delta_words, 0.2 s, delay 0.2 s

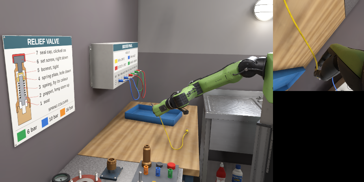R 129 421 1373, -13 21 97, -84 49 -22, 0, tips 15 37 124, 17 55 126, 7 45 63, -10 43 56. Base. Camera 599, 0 22 98, 100 -1 0

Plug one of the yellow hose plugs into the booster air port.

R left 45 up 50 near 14 tipaway 9 ccw 8 tipright 12t502514495i502485494m500500500r500500500 B500500500
